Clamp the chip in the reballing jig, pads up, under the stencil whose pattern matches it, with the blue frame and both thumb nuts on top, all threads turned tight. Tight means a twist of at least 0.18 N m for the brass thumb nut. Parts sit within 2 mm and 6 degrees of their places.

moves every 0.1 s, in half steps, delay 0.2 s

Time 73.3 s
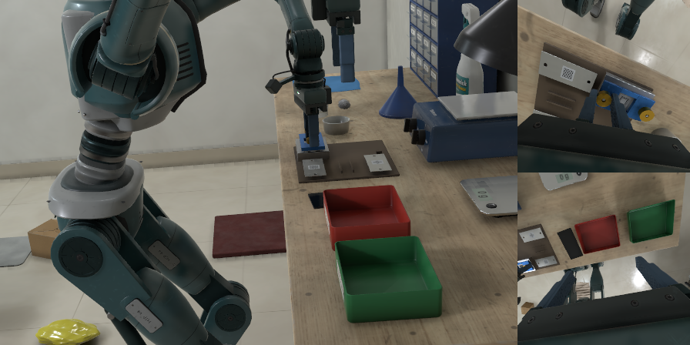C520 R528564541499600500501500400110e468511498 L520625638499600500504500600024e505536703

L500500500500622500500
L500500500500622498500e499504504
L500500500500622498500
L500500500500624500500
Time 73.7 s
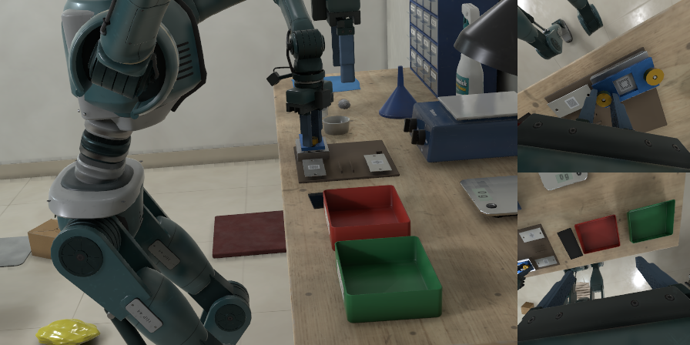C520 R528564541499600500501500400110e468511498 L520625638499600500579500561024e505537704

L500500500500624500500e500506502
L500500500500622500500
L500500500500622500500
L500500500500622500500e499504506
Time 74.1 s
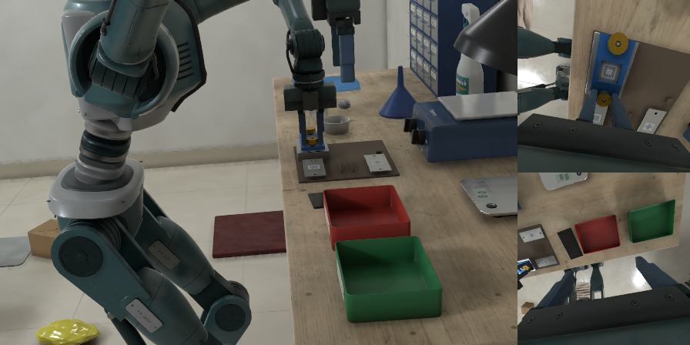C520 R528564540499600500501500400110e468511498 L520625638499600500597501477024e505539705

L500500500500624498500
L500500500500622498500
L500500500500622500500e500506502
L500500500500622500500
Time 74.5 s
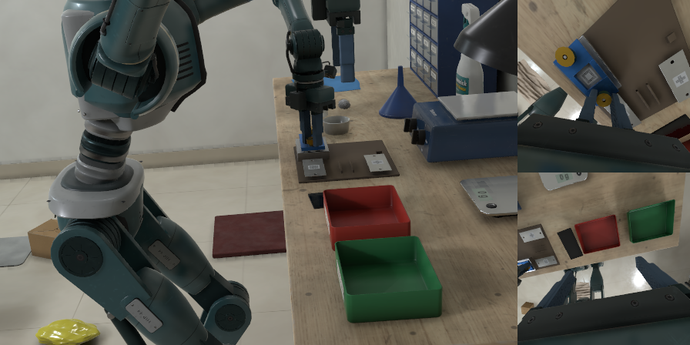C520 R528564540499600500501500400110e468511498 L520625638500600500544500410024e505540706

L500500500500622500500e499500504
L500500500500622500500
L500500500500624500500
L500500500500624498500e500502500
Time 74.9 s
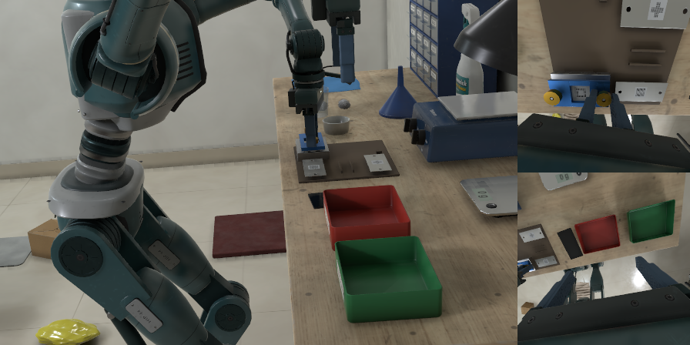C520 R528564540499600500501500400110e468511498 L520625638499600500459500409024e505541706

L500500500500616498500
L500500500500574500500
L500500500500528500500
hold
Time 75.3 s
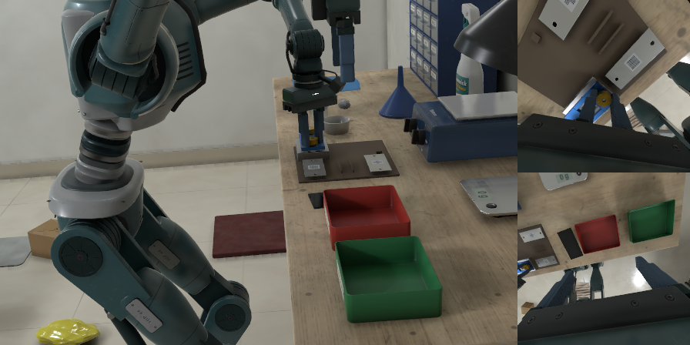C520 R528564540499600500501500400110e468511498 L520625638499600500408499462024e505542706

hold
L500500500500452500510
L500500500500402500507e500494498
L500500500500380502500
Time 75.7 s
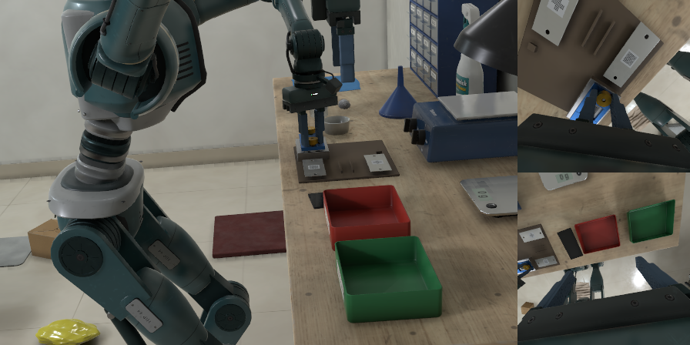C520 R528564540499600500501500400110e468511498 L520625638499600500412499453028e505542706

L500498500500378502500
L500500500500378500500e500492498
L500500500500378500500
L500500500500378500500
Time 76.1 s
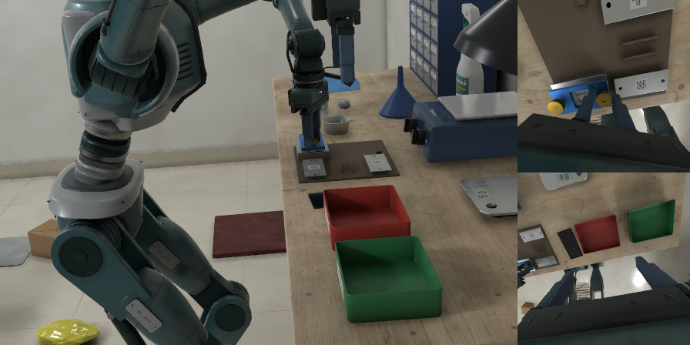C520 R528564541499600500501500400110e468511498 L520625638499600500480500402031e505541706

L500500500500376502500e500496500
L500500500498376502500
L500500500500378500500
L500500500500378500500e499490496
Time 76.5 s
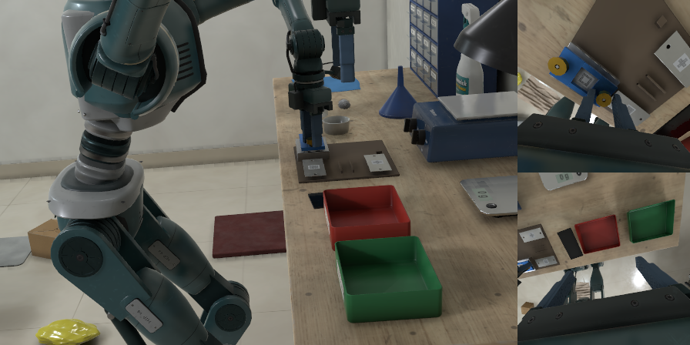C520 R528564541499600500501500400110e468511498 L520625638499600500563501422031e505540706

L500500500500378500500
L500500500500378500500
L500500500500378502500e501494496
L500500500500378502500
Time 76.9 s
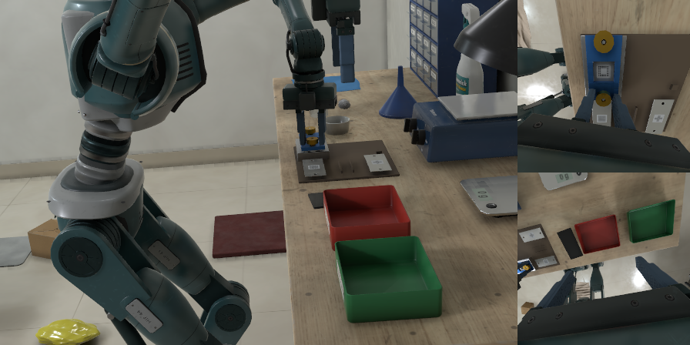C520 R528564540499600500501500400110e468511498 L520625638499600500599501510031e505539705

L500500500500376500500
L500500500500378500500e499490496
L500500500500378500500
L500500498500378500500
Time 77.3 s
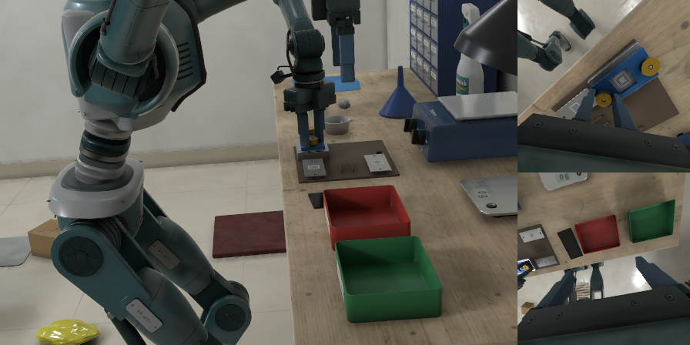C520 R528564541499600500501500400110e468511498 L520625638499600500564500577031e505537704

L500500500500378502500e499492496
L500500500500378502500
L500500500500376500500
L500500500500378500500e499488496
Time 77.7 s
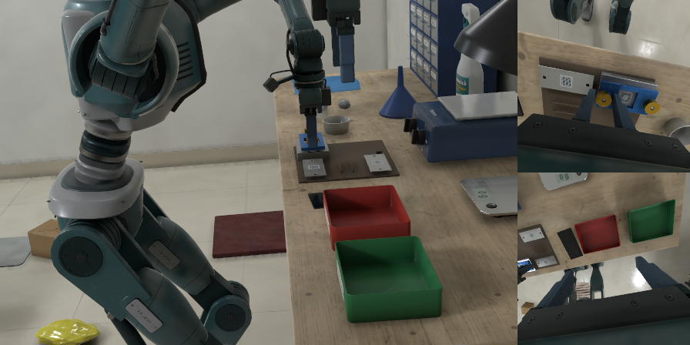C520 R528564540499600500501500400110e468511498 L520625638499600500481500598031e505535703

L500500500500378500500
L500500500500378502500
L500500500500394502490e499488494
L500500500500476500500
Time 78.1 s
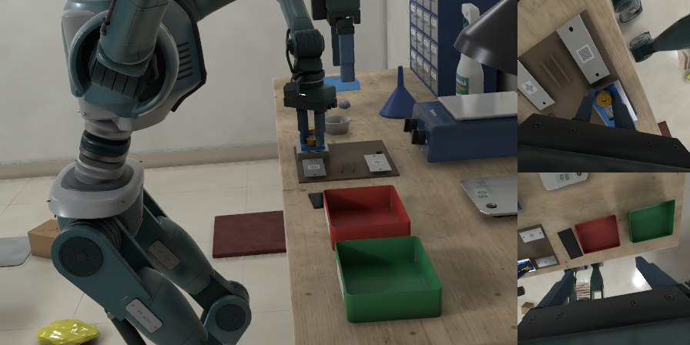C520 R528564540499600500501500400110e468511498 L520625638499600500412499548031e505534702

L500500500500564500500
L500500500500612500500
L500500500500622498500e500508508
L500500500500622498497
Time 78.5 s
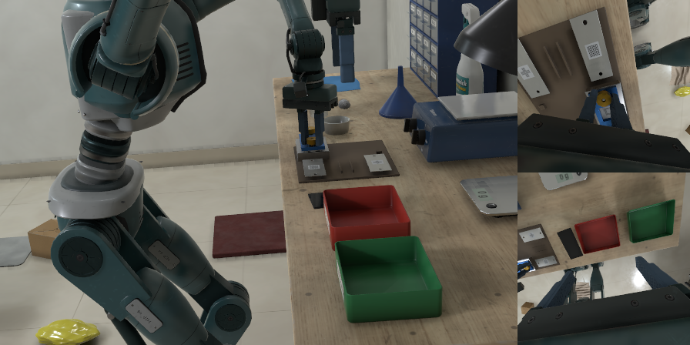C520 R528564541499600500501500400110e468511498 L520625638499600500425499566024e505534703

L500500500500622500500
L500500500500622500500e501508504
L500500500500624498500
L500500500500624498500
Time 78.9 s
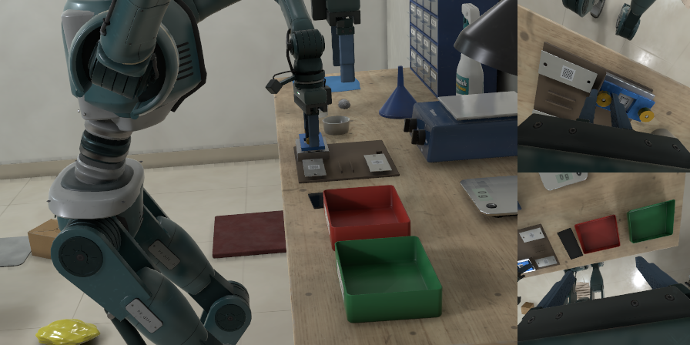C520 R528564541499600500501500400110e468511498 L520625638499600500503500600024e505536703

L500500500500622500500
L500500500500622500500e500502500
L500500500500622500500
L500500500500622500500
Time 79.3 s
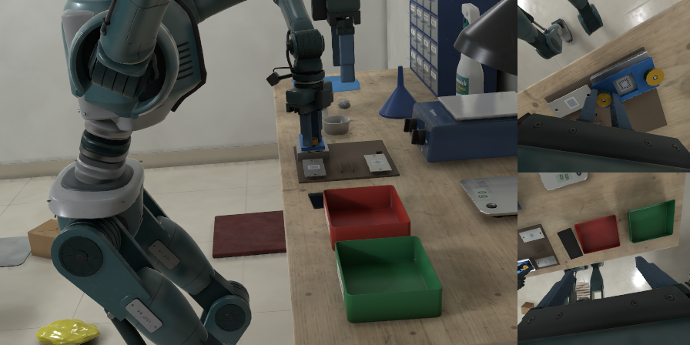C520 R528564541499600500501500400110e468511498 L520625638499600500580500561024e505537704

L500500500498622500500
L500500500498624498500e499506504
L500500500500624498500
L500500500500622498500
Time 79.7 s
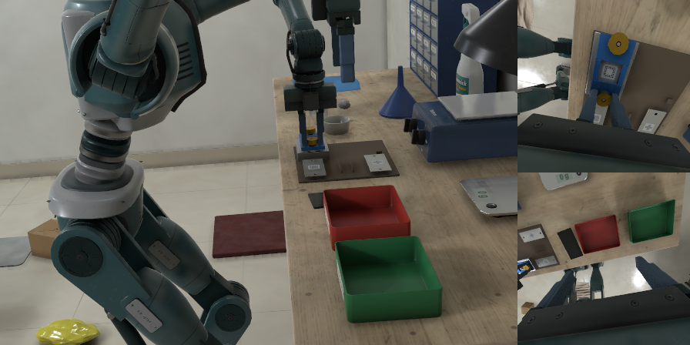C520 R528564541499600500501500400110e468511498 L520625638499600500597501477024e505539705

L500500500500622500500
L500500500500622500500e500502500
L500500500500624500500
L500500500500624498500
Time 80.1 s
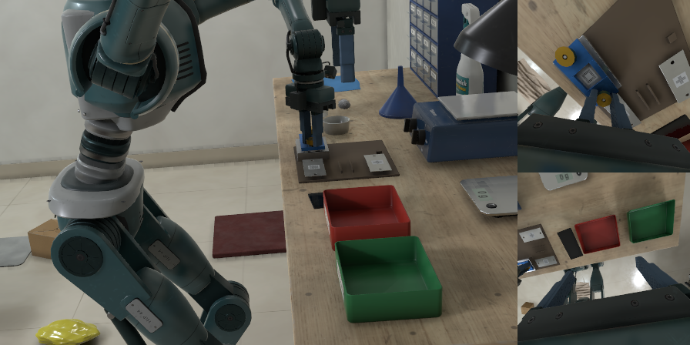C520 R528564540499600500501500400110e468511498 L520625638499600500534500406024e505540706

L500500500500622498500e500502500
L500500500500622498500
L500500500500624500500
L500500500500624500500
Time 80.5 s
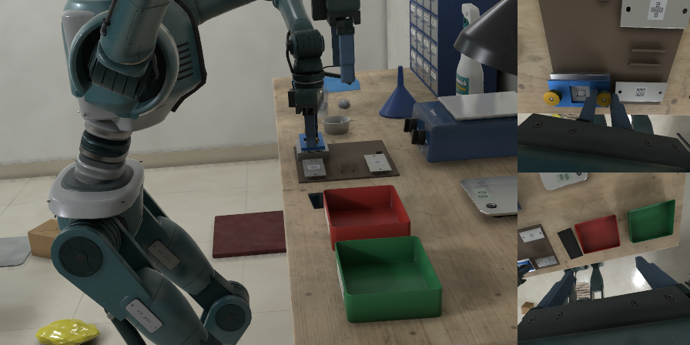C520 R528564540499600500501500400110e468511498 L520625638499600500449499414024e505541706

L500500500500614498500e500500500
L500500500500572498500
L500500500500528500500
hold
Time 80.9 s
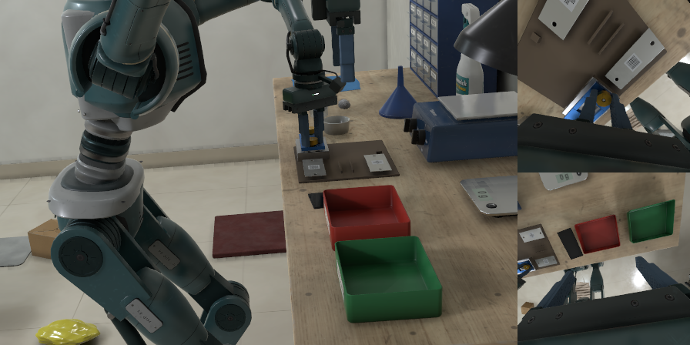C520 R528564540499600500501500400110e468511498 L520625638499600500408499461024e505542706

hold
L500500500500454500507
L500500500500408500500
L500500500500386502500e501498496
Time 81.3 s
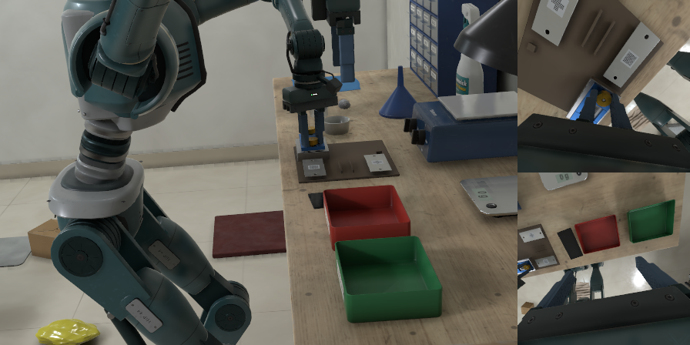C520 R528564540499600500501500400110e468511498 L520625638499600500412499453024e505542706

L500500500500384502500
L500500500500384500500
L500500500500384500500e500494498
L500500500500384502500
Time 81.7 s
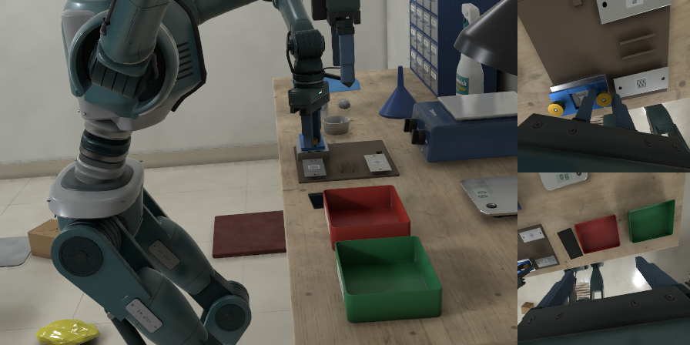C520 R528564540499600500501500400110e468511498 L520625638499600500475500403031e505541706

L500500500500386502500
L500500500500384502500e500492498
L500500500500384500500
L500500500500384500500
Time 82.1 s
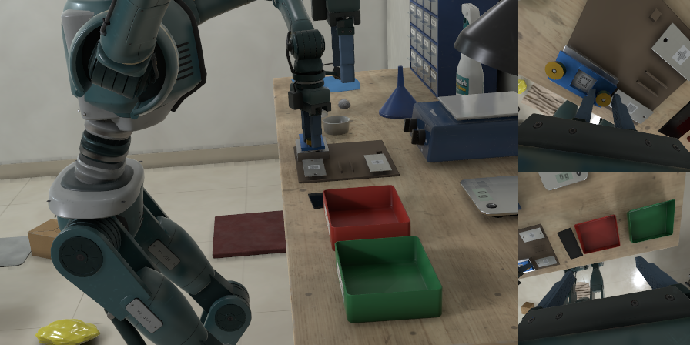C520 R528564541499600500501500400110e468511498 L520625638499600500563501423031e505540706

L500500500500386500500e500494498
L500500500500386500500
L500500500500384500500
L500500500500384502500e500490498
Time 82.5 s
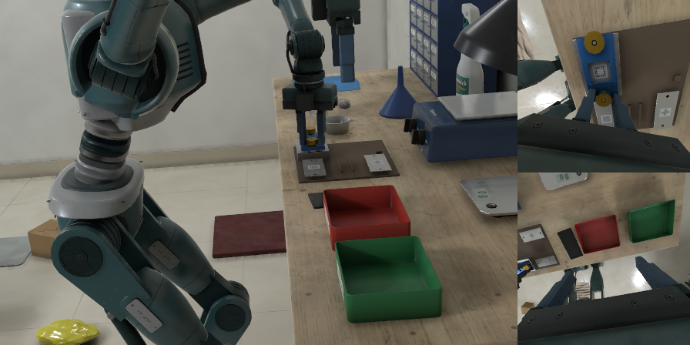C520 R528564541499600500501500400110e468511498 L520625638500600500599501484031e505539705

L500500500500384502500
L500500500500384500500
L500500500500384500500
L500500500500384500500e499490496
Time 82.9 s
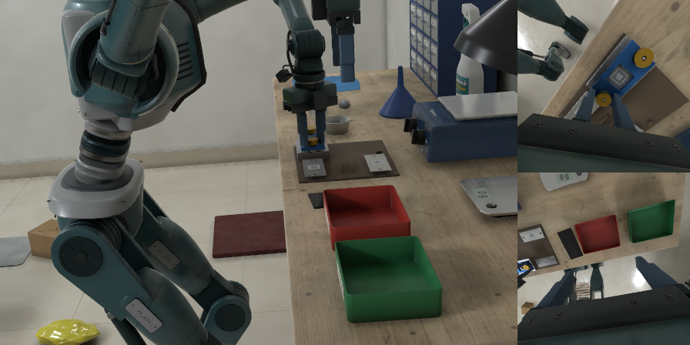C520 R528564540499600500501500400110e468511498 L520625638499600500578501562031e505538704

L500500500500400500483
L500500500500478500500
L500500500500562500500
L500500500500608500500e500504502
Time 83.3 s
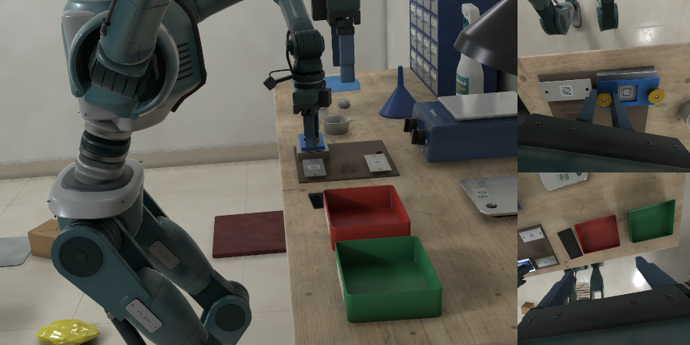C520 R528564540499600500501500400110e468511498 L520625638499600500531500595023e505537704

L500500500500618500500
L500500500500618500500
L500500500500618498500
L500500500500618498500e500502500
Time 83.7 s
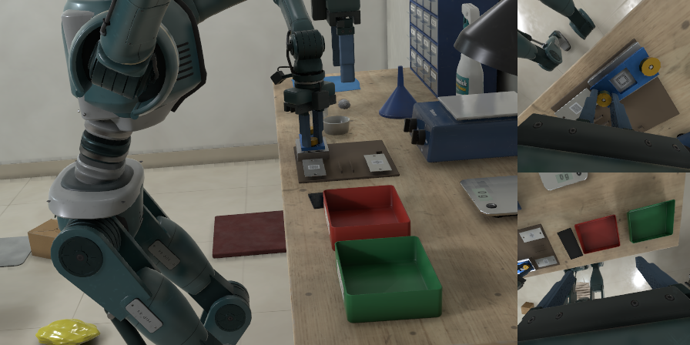C520 R528564540499600500501500400110e468511498 L520625638499600500590501543023e505538705

L500500500500618498500
L500500500500616500500
L500500500500618498500
L500500500500618498500e500502500
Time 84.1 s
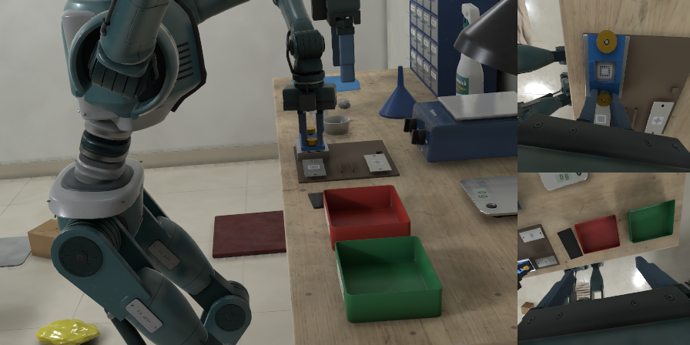C520 R528564540499600500501500400110e468511498 L520625638499600500592501461023e505539705

L500500500500616498500
L500500500500616498500
L500500500500618498500
L500500500500618500500e500502502
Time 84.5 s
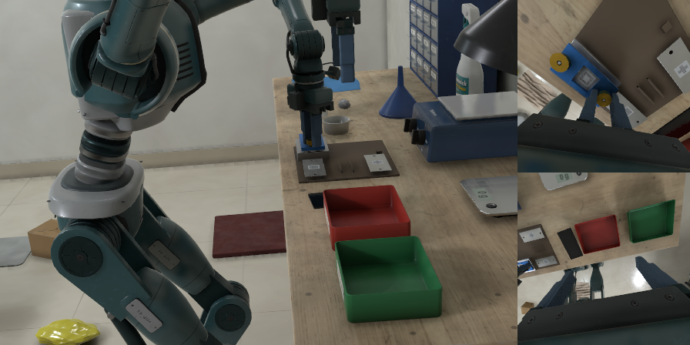C520 R528564540499600500501500400110e468511498 L519625638499600500522501402023e505541706

L500500500500610500500
L500500500500572500500
L500500500500532500500
hold
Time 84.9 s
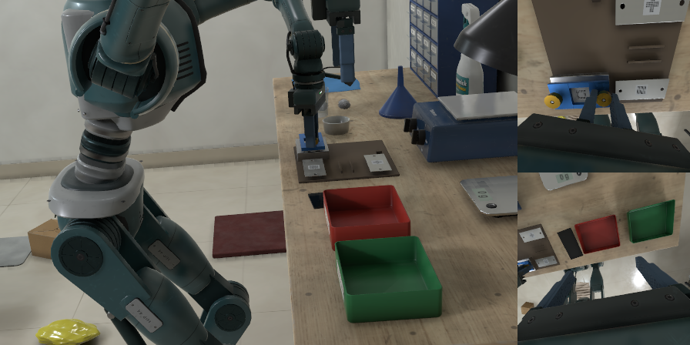C520 R528564540499600500501500400110e468511498 L519625638499600500464500407024e505541706

hold
L500500500500546498500
L500500500500590498500
L500500500500610500500e499502504
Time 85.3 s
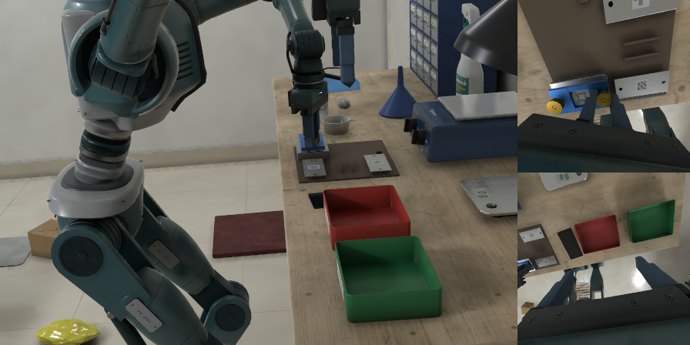C520 R528564540499600500501500400110e468511498 L520625638499600500451500413025e505542706

L500500500500602500500
L500500500500566500500
L500500500500528500500
hold
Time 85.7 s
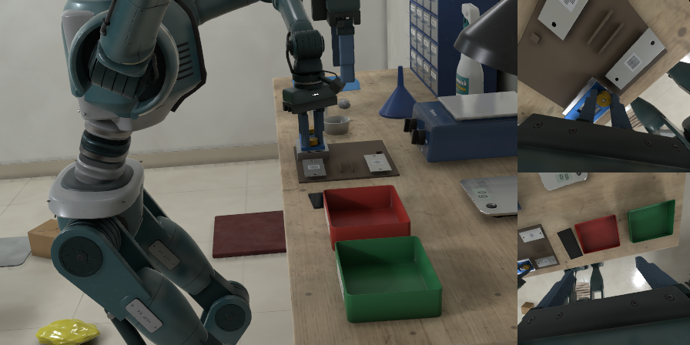C520 R528564540499600500501500400110e468511498 L520625638499600500407499462024e505542707

hold
L500500500500502500510
hold
hold
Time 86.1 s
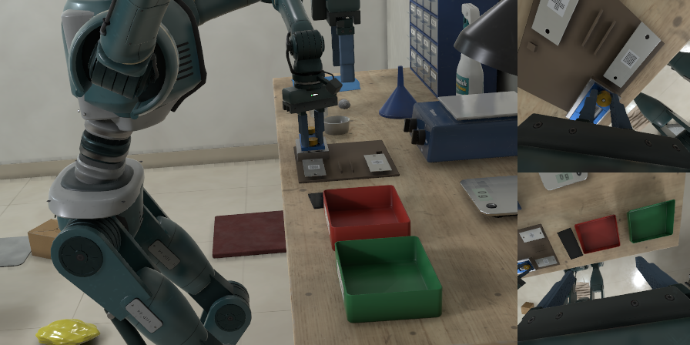C520 R528564540499600500501500400110e468511498 L520625638499600500407499463027e505543707

hold
L500498500
L500484500
L500466500500498500500
L500448500500492500500e489468506
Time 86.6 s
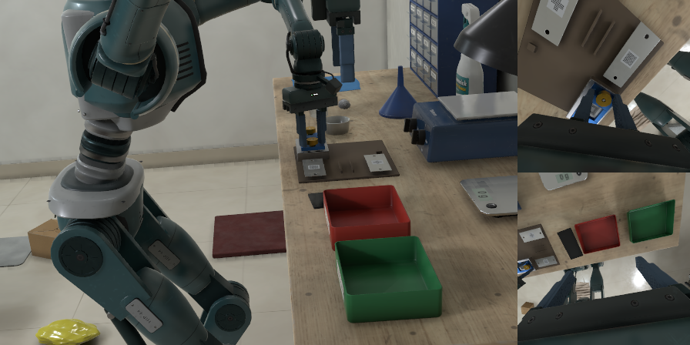C520 R528564540499600500501500400110e468511498 L520624638499600500407499464034e504542707

L500436500500486500500e487460505
L500430500500478500500
L500430500500476500500
L500444500500480500500
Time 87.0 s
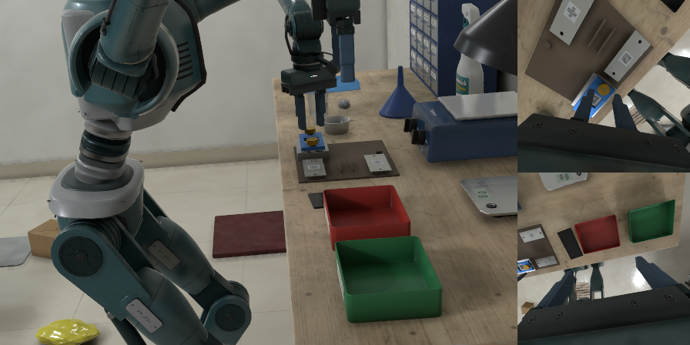C520 R528564540499600500501500400110e468511498 L520611638500600500411500455034e502535708

L500462500500486500500
L500482500500492502500
hold
hold
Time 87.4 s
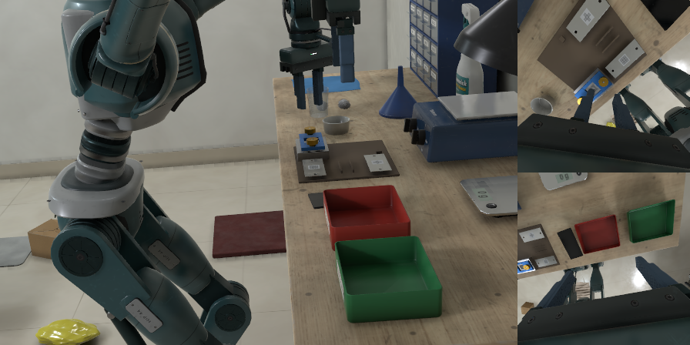C520 R528564540499600500501500400110e468511498 L520602638499600500416499445034e500531709

hold
hold
hold
hold
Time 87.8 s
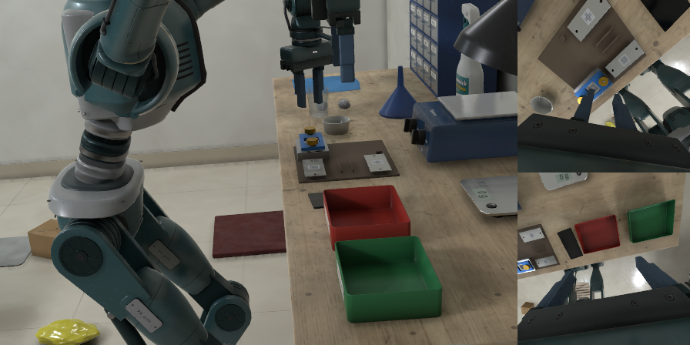C520 R528564540499600500501500400110e468511498 L520602638499600500416499445034e500531709

hold
hold
hold
hold
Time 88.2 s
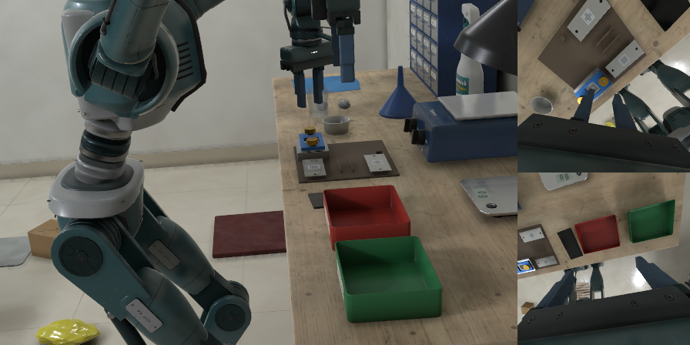C520 R528564540499600500501500400110e468511498 L520603638499600500416499445034e500531709

done
